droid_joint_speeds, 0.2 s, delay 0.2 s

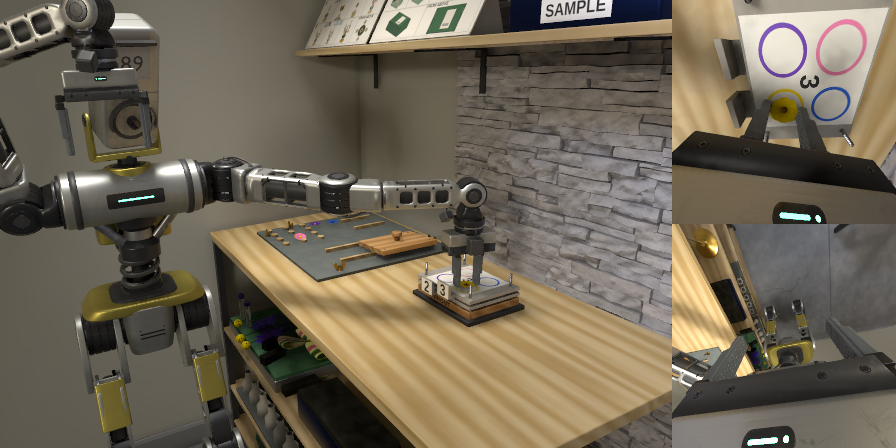R joints 157 13 -115 75 -27 105 -125, 337 -52 452, 0 0 -100, 0 -100 0, 110. L joints 86 34 86 28 -84 -90 102, 434 652 76, -1 0 -100, 27 96 0, 37. Torso joints 408. Base. Camera 1311 -124 571, -85 43 -29, 46 89 -4

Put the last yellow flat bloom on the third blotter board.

[0.00, 0.00, 0.00, 0.00, 0.00, 0.00, 0.00, 0.00, 0.00, 0.03, 0.00, -0.05, 0.00, 0.00, 0.02, 0.68, 0.000, 0.000, 0.000, 0.00]
